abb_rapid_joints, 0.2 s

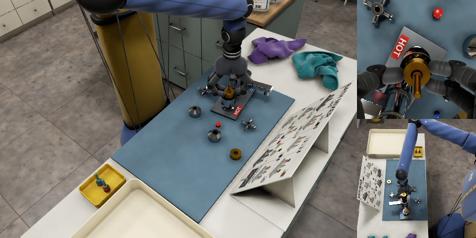R joints 95 22 -117 111 -65 -5 -45, 641 -31 93, 0 0 -100, -73 -68 0, 31, tips 0 -29 158, 15 25 159, -15 24 159. Torso joints 864. Camera 1189 -670 885, -54 39 -74, 64 76 -7
MoveAbsJ [94.7,21.8,-116.9,111.4,-65.1,-4.9,-45.5], vmax, fine, tool0;
g_MoveTo 30.8;
Set_thumb [0.0,-28.6,158.0];
Set_index [15.2,25.3,159.2];
Set_middle [-15.2,24.1,158.6];
Set_torso [864.1];

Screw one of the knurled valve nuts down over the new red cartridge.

MoveAbsJ [93.1,22.6,-114.4,111.5,-67.7,-6.0,-21.2], vmax, fine, tool0;
g_MoveTo 15.4;
Set_thumb [0.0,-22.7,156.2];
Set_index [15.2,21.6,158.7];
Set_middle [-15.2,21.8,158.3];
Set_torso [862.5];
